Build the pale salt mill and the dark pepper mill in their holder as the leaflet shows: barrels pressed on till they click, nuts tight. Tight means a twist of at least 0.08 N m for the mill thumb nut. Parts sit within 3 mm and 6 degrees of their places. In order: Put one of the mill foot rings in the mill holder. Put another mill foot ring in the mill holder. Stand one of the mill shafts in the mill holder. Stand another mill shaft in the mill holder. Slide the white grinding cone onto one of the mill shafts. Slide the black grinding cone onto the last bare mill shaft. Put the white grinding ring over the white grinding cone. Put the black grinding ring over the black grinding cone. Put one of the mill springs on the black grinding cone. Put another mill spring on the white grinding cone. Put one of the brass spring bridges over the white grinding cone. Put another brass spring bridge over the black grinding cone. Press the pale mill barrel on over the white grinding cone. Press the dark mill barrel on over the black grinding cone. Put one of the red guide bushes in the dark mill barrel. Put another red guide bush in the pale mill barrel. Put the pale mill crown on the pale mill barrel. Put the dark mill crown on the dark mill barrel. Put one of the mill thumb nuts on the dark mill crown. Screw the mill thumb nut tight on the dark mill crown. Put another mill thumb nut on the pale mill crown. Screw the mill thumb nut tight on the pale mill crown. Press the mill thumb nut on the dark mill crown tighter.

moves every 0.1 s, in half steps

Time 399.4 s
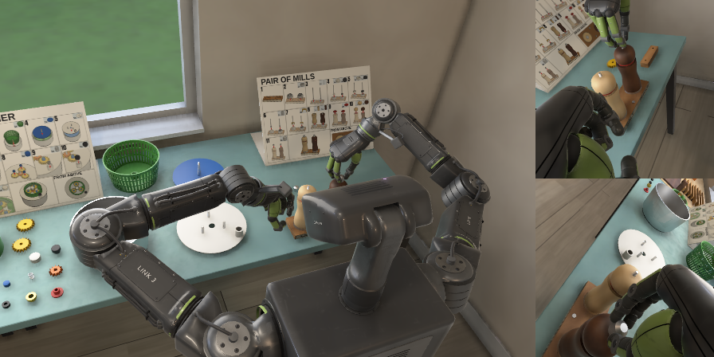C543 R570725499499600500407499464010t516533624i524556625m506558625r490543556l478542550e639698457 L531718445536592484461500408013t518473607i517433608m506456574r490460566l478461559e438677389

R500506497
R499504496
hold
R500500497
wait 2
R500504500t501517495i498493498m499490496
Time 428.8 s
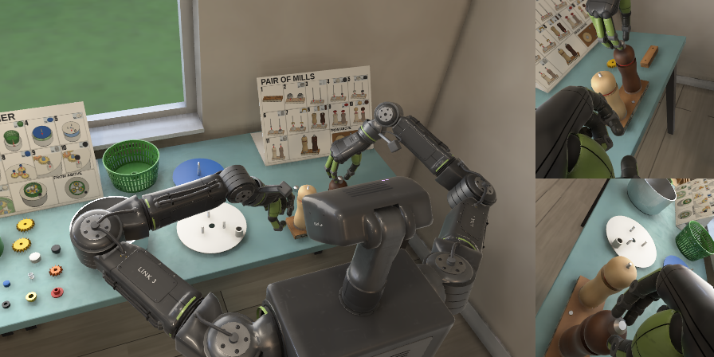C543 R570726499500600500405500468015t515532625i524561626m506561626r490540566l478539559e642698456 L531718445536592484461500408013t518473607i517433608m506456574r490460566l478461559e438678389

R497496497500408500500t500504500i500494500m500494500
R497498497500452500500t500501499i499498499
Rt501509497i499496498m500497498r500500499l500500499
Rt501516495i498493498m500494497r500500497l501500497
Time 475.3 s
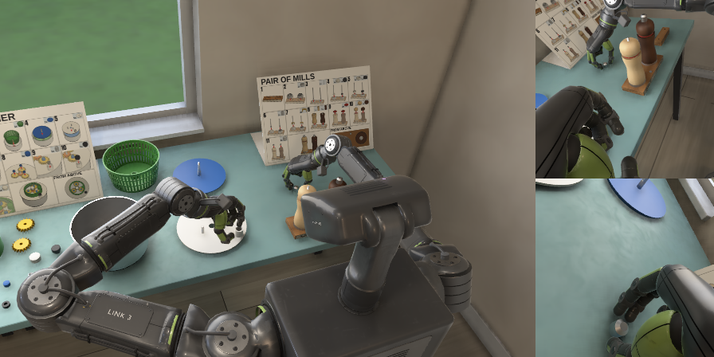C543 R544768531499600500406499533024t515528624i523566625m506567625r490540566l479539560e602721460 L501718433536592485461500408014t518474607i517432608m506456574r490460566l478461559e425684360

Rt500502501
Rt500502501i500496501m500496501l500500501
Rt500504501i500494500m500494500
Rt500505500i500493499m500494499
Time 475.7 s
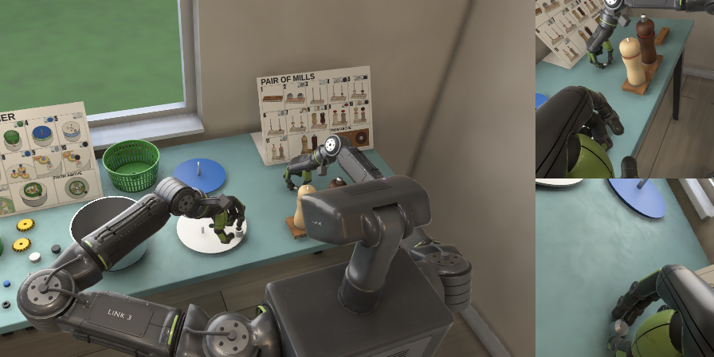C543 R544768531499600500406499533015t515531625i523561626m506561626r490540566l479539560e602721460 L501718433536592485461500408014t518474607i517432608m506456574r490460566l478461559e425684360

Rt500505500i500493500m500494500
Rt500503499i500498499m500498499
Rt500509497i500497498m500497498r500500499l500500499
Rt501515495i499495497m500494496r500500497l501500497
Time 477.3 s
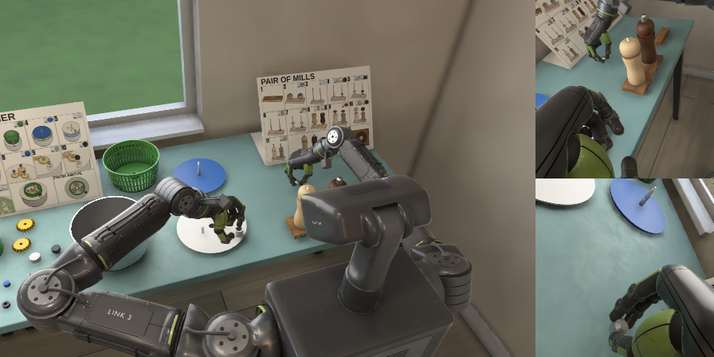C543 R544760529499600500403500526008t515535624i525557626m506559626r491541557l479539552e604718461 L501718433536592485461500408014t518474607i517432608m506456574r490460566l478461559e425684360

R500398449500462500500
R500398436498458501500r500501499l500501499e518466509
R500406423498456501500
R501414412499454498500
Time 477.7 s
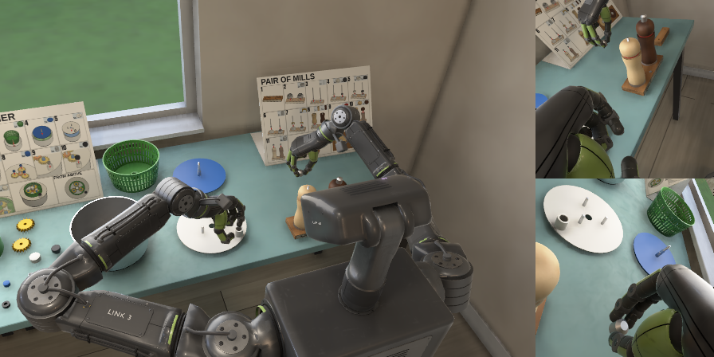C543 R543737515499600500400499493008t515534624i524557626m506558625r490542556l478541551e609712462 L501718433536592485461500408014t518474607i517432608m506456574r490460566l478461559e425684360

R500428410499458498500
R501442419497464500500
R502462436497474500500
R503478459497486500500
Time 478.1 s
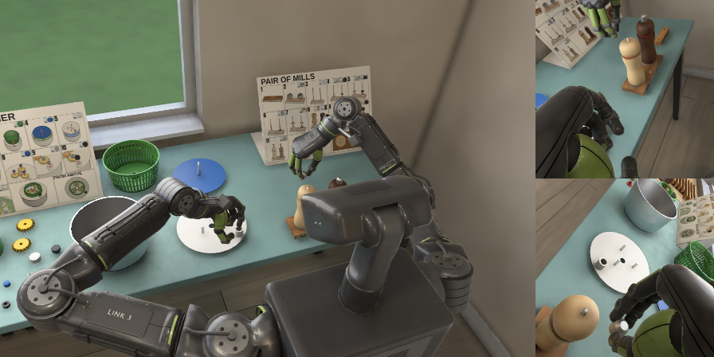C543 R544725499500600501406500467008t515534624i524557626m506558625r490542556l478541551e612711463 L501718433536592485461500408014t518474607i517432608m506456574r490460566l478461559e425684360

R502490477497492500500
hold
hold
hold
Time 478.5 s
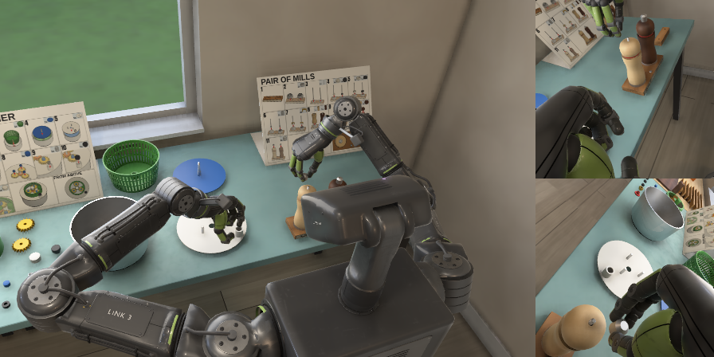C543 R544724496500600499407500464008t515534624i524557626m506558625r490542556l478541551e612711463 L501718433536592485461500408014t518474607i517432608m506456574r490460566l478461559e425684360

R502498496
R504498492
R506500488t503514496i497491497r500501499l500501500
R506500488
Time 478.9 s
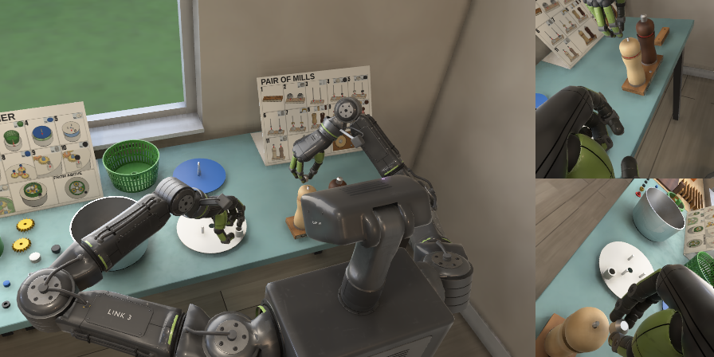C543 R545724495500600499407500464009t515534624i524557626m506558625r490542556l478542551e613712462 L501718433536592485461500408014t518474607i517432608m506456574r490460566l478461559e425684360

R507498489
R507498489
R507498489
R506498488
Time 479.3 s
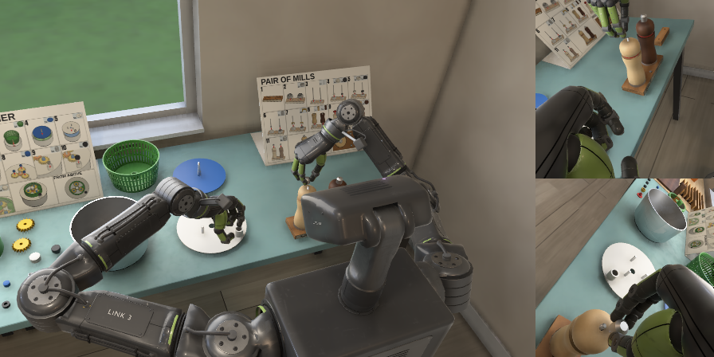C543 R546724493500600500407500464009t516534624i523557626m506558625r490543556l478542551e614713462 L501718433536592485461500408014t518474607i517432608m506456574r490460566l478461559e425684360

R506500488
R507500489
R507498489
R507498489
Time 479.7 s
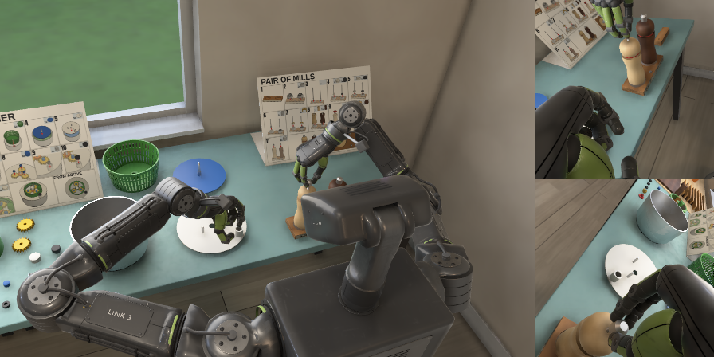C543 R547724491500600499407500464009t516534624i523557626m506558625r490543556l478542551e616714461 L501718433536592485461500408014t518474607i517432608m506456574r490460566l478461559e425684360

R505500491
R501504494
R500506497
R502506499
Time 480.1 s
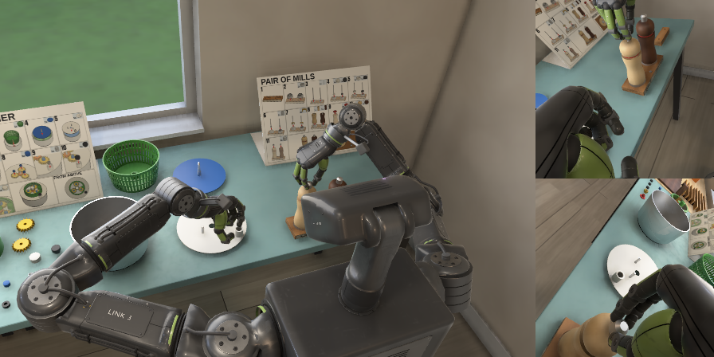C543 R547725490500600499407500464009t516534624i523557626m506558625r490543556l478542551e617715461 L501718433536592485461500408014t518474607i517432608m506456574r490460566l478461559e425684360

R502506499
R502506499
R502504499
R502498499
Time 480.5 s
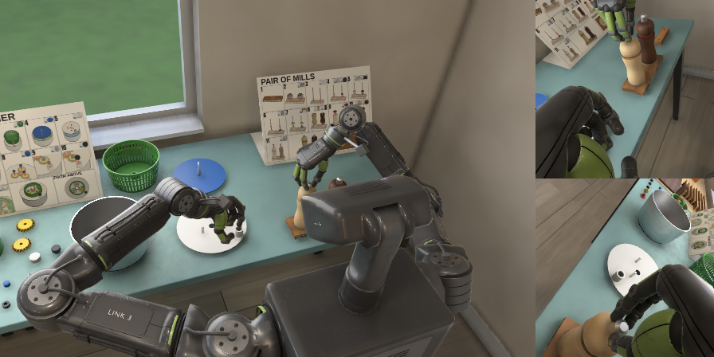C543 R547726490499600499407499464009t516534625i523557626m506558625r490543556l478542551e617716460 L501718433536592485461500408014t518474607i517432608m506456574r490460566l478461559e425684360

hold
Rt501515495m500494497
hold
hold
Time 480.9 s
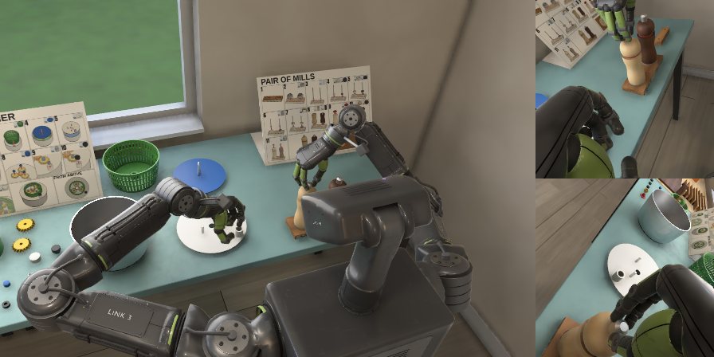C543 R547726490500600499407499464009t515534624i523557626m506558625r490543556l478542551e617716461 L501718433536592485461500408014t518474607i517432608m506456574r490460566l478461559e425684360

hold
hold
R500502497t502517495i498490496m500493497
R500506497501508502500t502518494
R500508497502544499500i498489495
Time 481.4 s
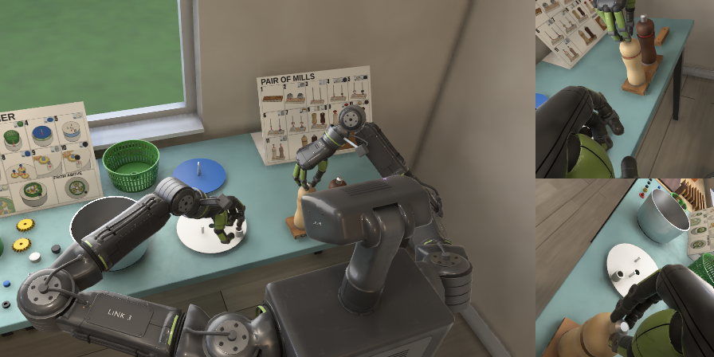C543 R547726490499600500406499466008t515534625i523556625m506558625r490543556l478542551e618716460 L501718433536592485461500408014t518474607i517432608m506456574r490460566l478461559e425684360

R503508497500584500500m500492497
R503506497500602500500t504519493i498491496
R503506497500604500500
R502508499500606500500
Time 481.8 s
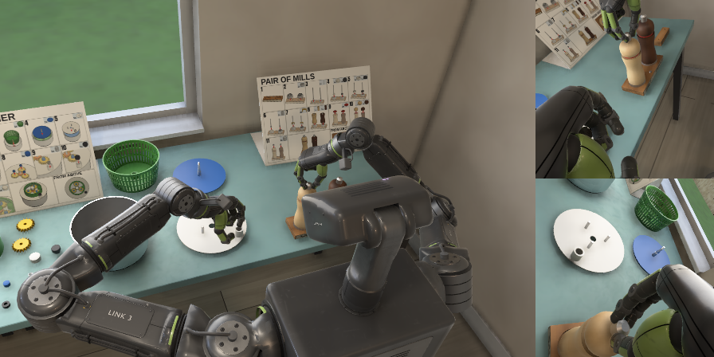C543 R547727490500600500406499533008t513534624i523556625m506558625r490543556l478542551e627720457 L501718433536592485461500408014t518474607i517432608m506456574r490460566l478461559e425684360

R502508499498606501500
R500508497498606501500t506518494m500491496
R500508497500598500500t505514496i499493498m500493497
R500504497500564500500t501505499i500498499m500498499
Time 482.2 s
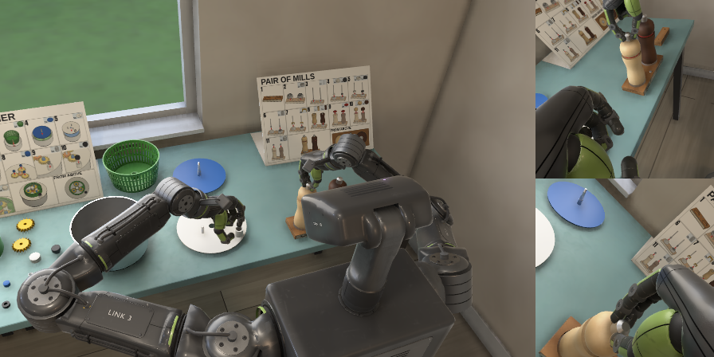C543 R547727490498600500455499589008t514534624i523556625m506558625r490543556l478542551e622721458 L501718433536592485461500408014t518474607i517432608m506456574r490460566l478461559e425684360

R502498499t499499500i500501500m500501500
R503494500t499497500i499503500m500503500
R503492497499492498500t500496500i500504500m500504500e508484504
R503492497499454498500i500503500m500504500e537478498
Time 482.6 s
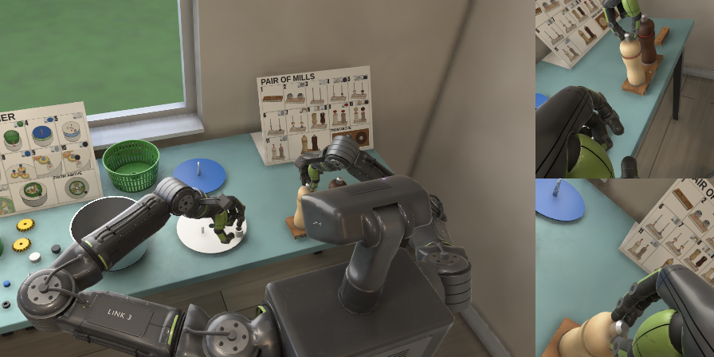C543 R547726490499600500462500593014t513531624i523559625m506561625r490543556l478542551e621719459 L501718433536592484461500408014t518474607i517432608m506456574r490460566l478461559e425684360

R503492497500412500500i500502500
R504496499501392502500t501500500i500503500r500499502l500499501
R503496500501388502500t502500500r500498506l501498505
R501496502501388502500r500499504l500499503
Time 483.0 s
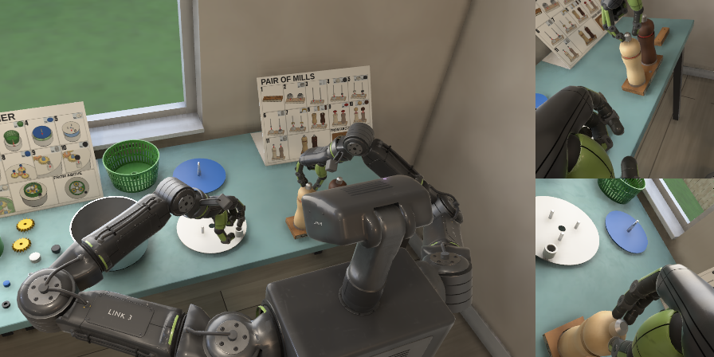C543 R547726490500600500410500544019t513530624i523562625m506564625r490542558l478541552e629717457 L501718433536592485461500408014t518474607i517432608m506456574r490460566l478461559e425684360

R500496500500388503500t502506500i500496500m500495500r500499508l501498507
R502498499498388501500i500496500r500499506
R500496500500396500500m500495500
R499498498501434502500t500502500i501500500m500499500
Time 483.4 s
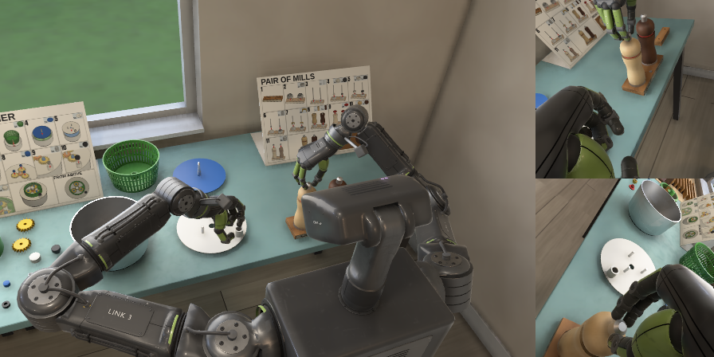C543 R547725490500600499407500464013t515533625i523560625m506560626r490540566l479539559e619713461 L501718433536592484461500408014t518474607i517432608m506456574r490460566l478461559e425684360

R500498497501476502500t500508497i500497499m500497498r500500499
Rt501515495i499494498m500494497r500500497l500500498
R503498497t501516494i498493497m500493496l501500497
R502502499t501512496i499494498m500494497r500500497
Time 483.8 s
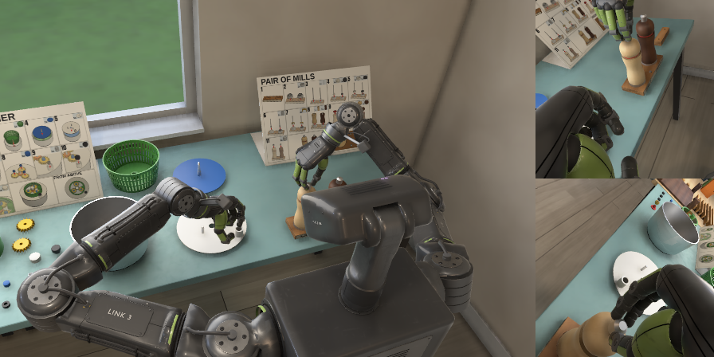C543 R547725490499600500411499454010t515535624i524560625m506560625r490540563l479539558e617712462 L501718433536592485461500408014t518474607i517432608m506456574r490460566l478461559e425684360

R502506499500508500500i499494498m499493497r500500497l501501497
R502506499500546500500t501512496
R502506499499588498500t501514495i499494498r500500497l500500498
R503504497500610500500t501515495i498493498m500492497r500500497l500500498
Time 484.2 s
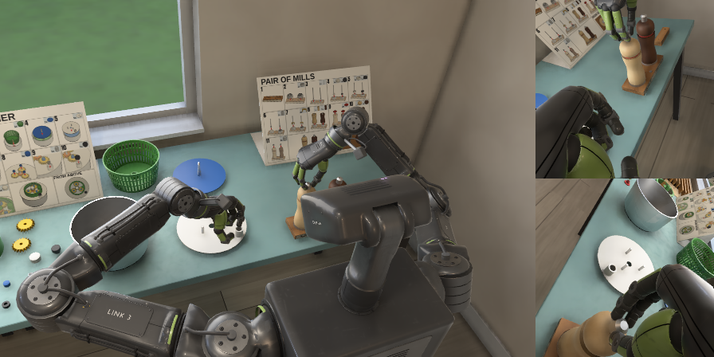C543 R547726490500600500401500486009t515535624i524559625m506559625r491540560l479540555e623715459 L501718433536592485461500408014t518474607i517432608m506456574r490460566l478461559e425684360

R502504496500612500500t501517495i498492498l500500498
R500506497500612500500t501516494m500491496r500501498l500501498
R497506497500612500500e496510498
R499506498500614500500r499501498l500501499
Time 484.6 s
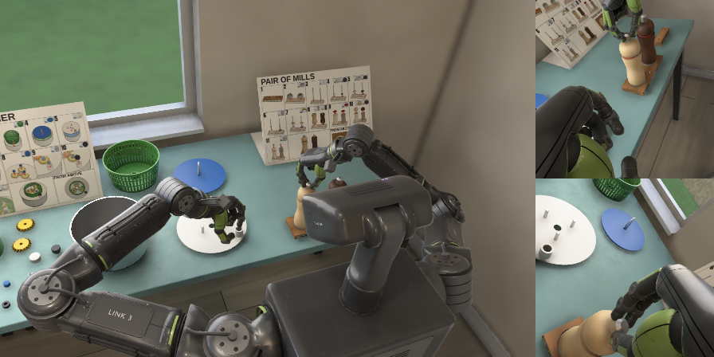C543 R547726490500600500423500564009t515536624i523559625m506560625r491541558l479540552e629717457 L501718433536592485461500408014t518474607i517432608m506456574r490460566l478461559e425684360

R499506498501606502500t501512496i499494498m500493498
R500502497501568502500t500504499i500498499m500498499r500499500
R502500496t500499500i500501500m500501500r501500501l500499501
R503498497t500497500i500504500m500503500
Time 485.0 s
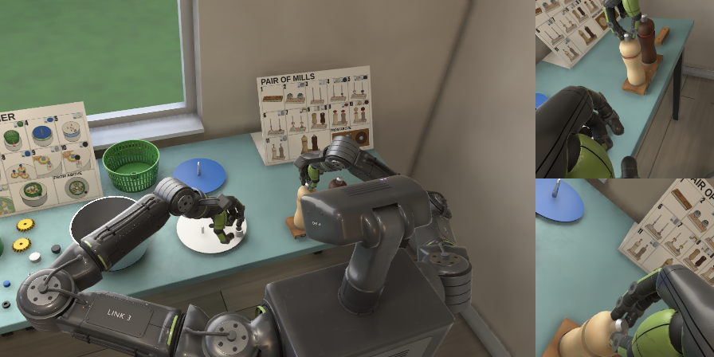C543 R547726490498600500464499593010t514534624i524559625m506560625r490540557l479541552e622717459 L500718433536592484461500408014t518474607i517432608m506456574r490460566l478461559e425684360

R503494500t500497500m500503500
R502494499
hold
Rt500499500i500501500r499500503l500500502
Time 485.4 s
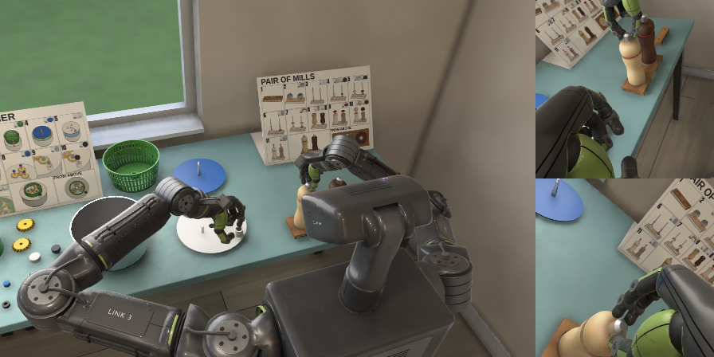C543 R547726490499600500464500593016t514532624i524563625m506563625r491541558l478540553e622717459 L501718433536592485461500408014t518474607i517432608m506456574r490460566l478461559e425684360

Rt501498500r499500504l501498503
R502498499500494500500r499499503l501499505
R502498499499454498500r500500502
R504496499499412498500m501501500r500500502l500501503
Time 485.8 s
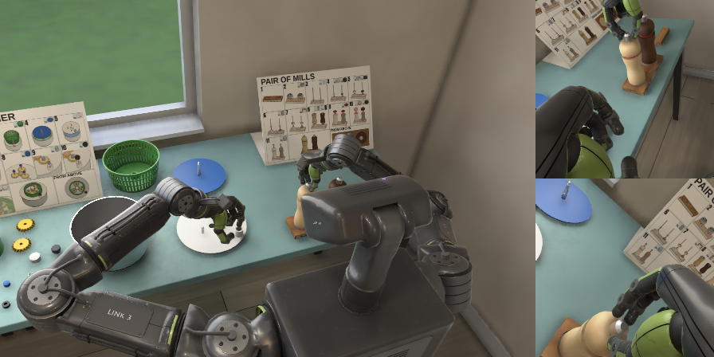C543 R547726490500600499451500587018t515530624i524563625m506563625r490540562l479538557e624717459 L500718433536592485461500408014t518474607i517432608m506456574r490460566l478461559e425684360

R504496499500392500500r500500502l500500502
R503498500501388502500r500500502
R503498500500388503500r500500502l500500501
R500496500500388503500t500503500i500496500m500496500r500500502
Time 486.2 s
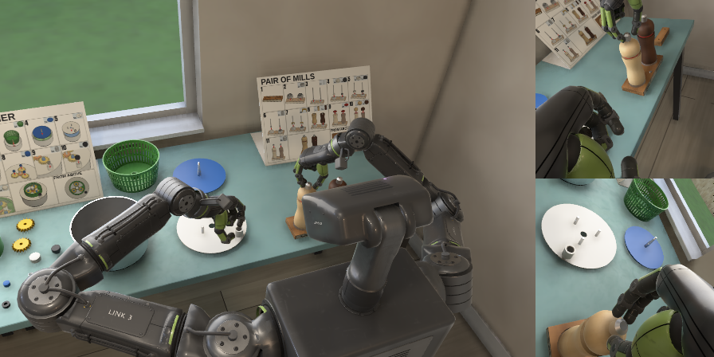C543 R547726490500600500403501524019t515530624i524563625m507564625r490540564l479539559e628716458 L501718433536592485461500408014t518474607i517432608m506456574r490460566l478461559e425684360

R499496498498388501500r500500502
R500498500500396500500i500496500m500496500
R502498499501434502500t500503500i500495500m500495500
Rt500498500i500495500m500501500
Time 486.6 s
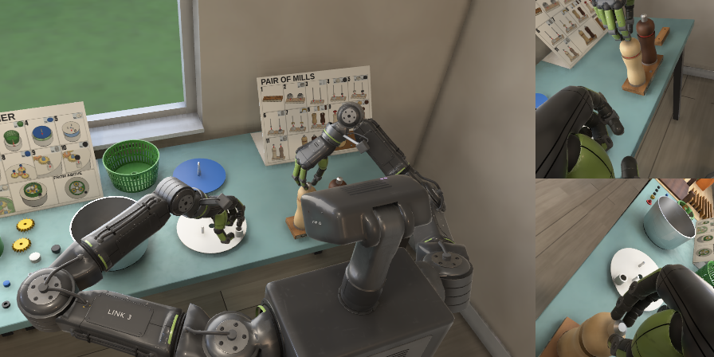C543 R547725490500600499410499456013t515532624i524559625m507560625r490540566l479539560e617712462 L500718433536592484461500408014t518474607i517432608m506456574r490460566l478461559e425684360

Rt500499500i500499500m499500500
Rt500507498i499498499m499498499r500500499l500500499
R502504499500500500500t501514496i498495497m499493497r500500497l501500497
R500508500500508500500t501510497i499496498m500495498
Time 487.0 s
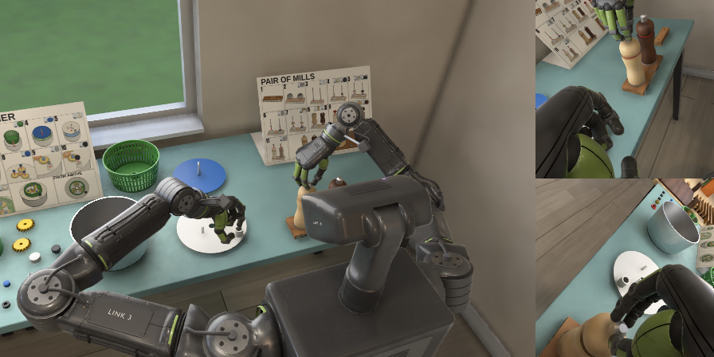C543 R547726490499600500411499454010t515533624i524557625m506560625r490540565l479539559e617712462 L501718433536592485461500408014t518474607i517432608m506456574r490460566l478461559e425684360

R502506499500546500500t501510497i499496498m500494497r500500497
R503506497502588499500t501511497i499495499m500494498r500500497l501500497
R503506497500610500500t501513496i499494498m500493497
R502506499500614500500t501515495m500492497r500500497
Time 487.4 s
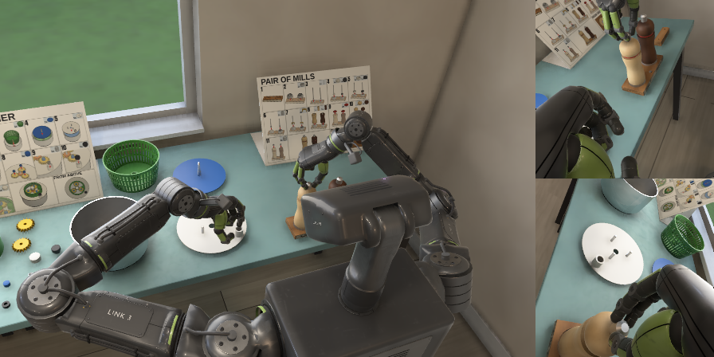C543 R547726490500600500400500507009t515534623i523556625m506559625r490540561l480539555e627715458 L501718433536592485461500408014t518474607i517432608m506456574r490460566l478461559e425684360

R500506497500612500500r500500497l500500498
R499506498501612502500t501515495i499494498m500491496l500500498
R500506497501614502500r500501497l500501498
R500504497501606502500t501511497i499496499m500493498r500501499
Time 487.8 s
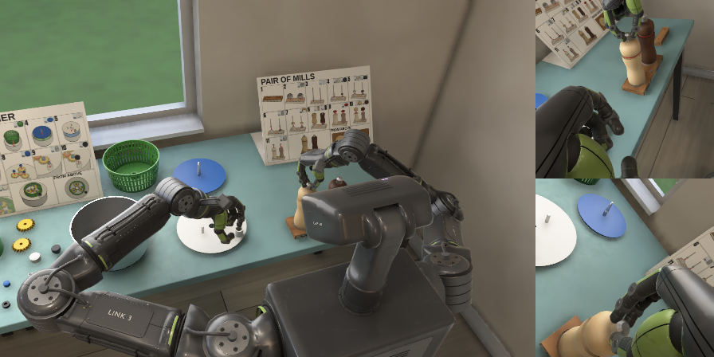C543 R547726490499600500439500579008t515534623i524555624m506559624r491540558l479539553e628716458 L501718433536592485461500408014t518474607i517432608m506456574r490460566l478461559e425684360

R502502499500566500500t500504499i499499499m500498499r500500501l500500501
R502500499500526500500t500499500i500501500m500501500
R502496499t500498500i500503500m500502500
R503494497500494500500
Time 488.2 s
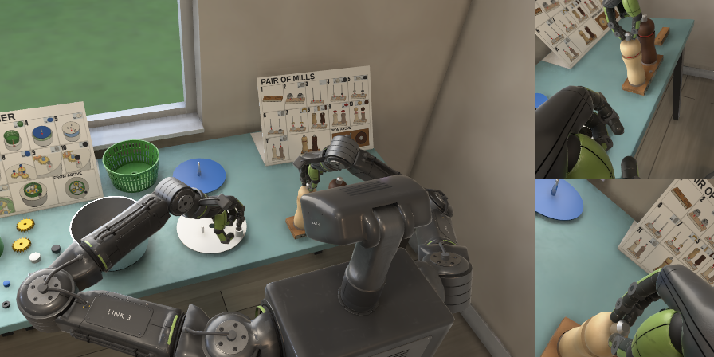C543 R547726490499600500465500593012t515532624i524557624m507561625r491540559l479539554e623716459 L500718433536592484461500408014t518474607i517432608m506456574r490460566l478461559e425684360

R503494497500454500500
R502494499500412500500
R504496499500392500500
R503496500500388500500e512502496
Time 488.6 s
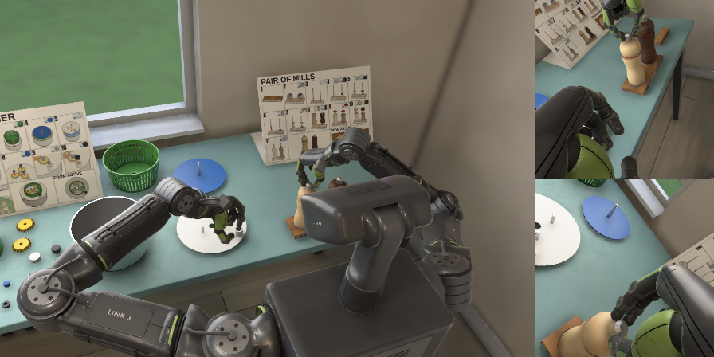C543 R547726489500600499421501562014t515532623i524559625m507562625r491540559l479539554e630715457 L501718433536592485461500408014t518474607i517432608m506456574r490460566l478461559e425684360

R501496502500388503500
R500496500500386503500t500503501i500502501m500495500r499500507l500500506
R500496500501388502500
R502498499501396502500t500498500m500498500
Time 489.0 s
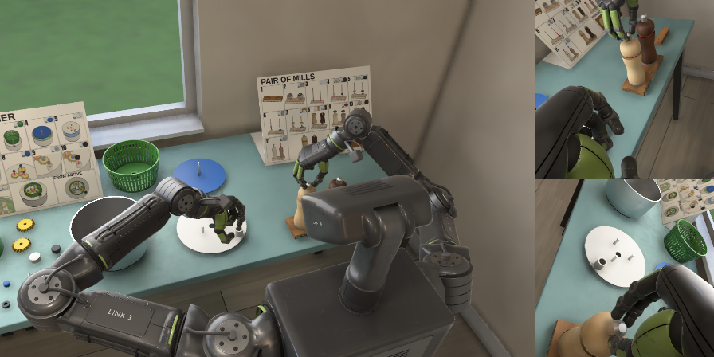C543 R547725490500600500402500482014t515532625i524561625m507560626r490540564l479539558e623714460 L501718433536592485461500408014t518474607i517432608m506456574r490460566l478461559e425684360

R502498499500434500500t500505498i499497499m499498498r500501501l500500501
R500498497500476500500t501513496i499493498m499496497r500500497l500500498
Rt501519494i498491497m499493497l501500497
R503498497t501514496i499494498m500494498r500500497
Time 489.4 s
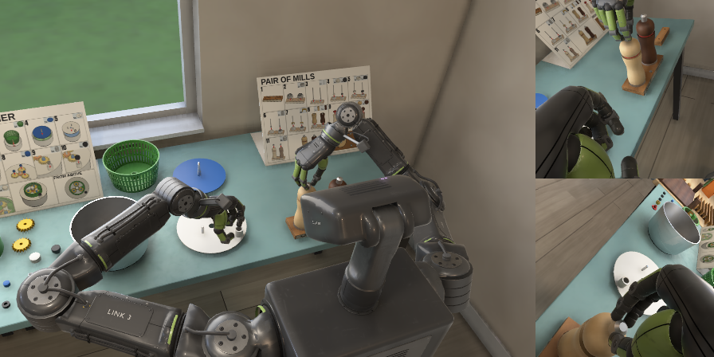C543 R547726490500600499411499454010t516534624i523559625m506560625r490540564l479539558e617712462 L501718433536592485461500408014t518474607i517432608m506456574r490460566l478461559e425684360

Rt500510497r500500497l501501497
hold
Rr500500497l500500498
Rr500501497l500500498
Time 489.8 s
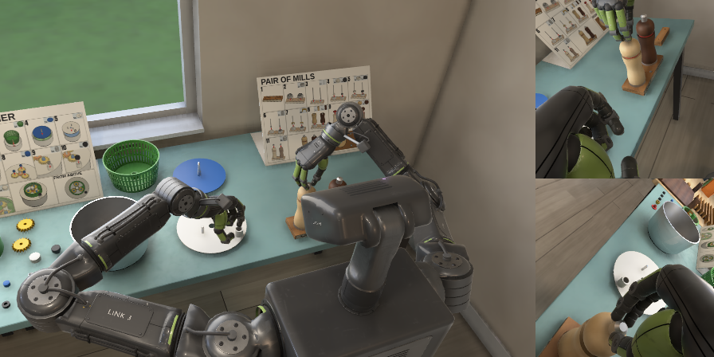C543 R547726490500600500411499454010t515534624i523558625m506560625r490540560l479540554e617712462 L501718433536592485461500408014t518474607i517432608m506456574r490460566l478461559e425684360

hold
R502502499i499495499r500501497l500501498
R502506499500508500500
R502506499500548500500
